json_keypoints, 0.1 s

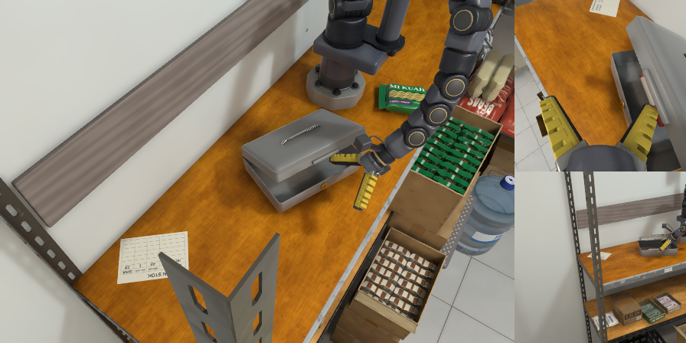R 365 200 105, 58 -46 -67, -64 -77 -2, 87. Camera 881 338 805, -50 -35 -79, -57 82 -1
{"arm": {"points": [296.1, 254.9, 185.5, 399.5, 241.1, 105.6, 331.5, 158.5, 103.6]}}

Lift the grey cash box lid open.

{"arm": {"points": [293.9, 234.6, 224.2, 392.9, 218.6, 138.9, 323.3, 136.0, 142.0]}}
